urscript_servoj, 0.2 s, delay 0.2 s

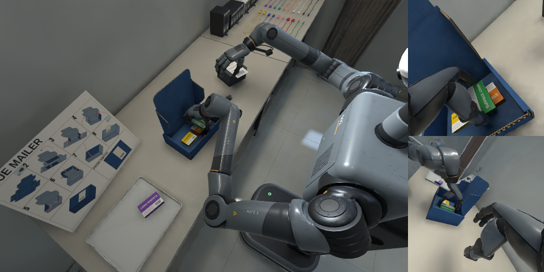R joints 19 60 1 109 98 -65 -30, 582 -261 956, 20 31 -93, 53 76 37, 62, tips 17 8 124, 27 86 125, 6 87 125, -16 86 121. L joints 49 25 -53 101 23 -87 62, 594 -23 848, -1 0 -100, -99 10 1, 76, tips 17 -1 124, 28 -95 127, 6 -92 124, -16 -90 121. Torso joints 562. Base. Camera 270 418 1565, 31 -45 -84, -85 -52 -4
servoj([0.3255, 1.0456, 0.0132, 1.9052, 1.7035, -1.1424, -0.5318]) # right
rq_move(89) # right
set_thumb([0.017, 0.008, 0.124]) # right
set_index([0.027, 0.086, 0.125]) # right
set_middle([0.006, 0.087, 0.125]) # right
set_ring([-0.016, 0.086, 0.121]) # right
servoj([0.8521, 0.4358, -0.9334, 1.7697, 0.4040, -1.5194, 1.0777]) # left
rq_move(54) # left
set_thumb([0.017, -0.001, 0.124]) # left
set_index([0.028, -0.095, 0.127]) # left
set_middle([0.006, -0.092, 0.124]) # left
set_ring([-0.016, -0.090, 0.121]) # left
set_torso([0.562])
set_base([0.000, 0.000, 0.0000])

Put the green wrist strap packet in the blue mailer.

servoj([0.3259, 1.0454, 0.0130, 1.9043, 1.7037, -1.1426, -0.5324]) # right
set_thumb([0.017, 0.007, 0.124]) # right
set_index([0.027, 0.086, 0.124]) # right
set_middle([0.006, 0.086, 0.125]) # right
servoj([0.8439, 0.4385, -0.9382, 1.7676, 0.4000, -1.5042, 1.0725]) # left
rq_move(93) # left
set_thumb([0.017, -0.013, 0.125]) # left
set_index([0.029, -0.093, 0.127]) # left
set_middle([0.006, -0.083, 0.124]) # left
set_ring([-0.017, -0.090, 0.121]) # left
set_base([0.000, 0.000, -0.0001])
